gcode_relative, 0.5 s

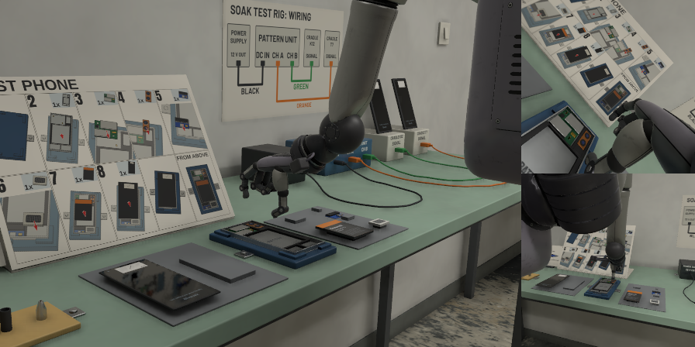R 537 -62 53, 27 11 -96, 95 10 28, 38, tips 13 4 98, 13 73 98, 5 36 62, -8 34 56. Base. Camera -155 598 310, 71 -68 -21, -69 -73 2

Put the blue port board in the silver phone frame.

G91 G1 X-2.2 Y-40.9 Z-4.1 A-3.0 B2.5 C19.1 S32.8
M100 (thumb) 0.0 4.8 -1.3
M100 (index) 0.6 -4.1 -0.7
M100 (middle) 0.1 -0.3 -1.4
M100 (ring) 0.1 0.4 -1.3
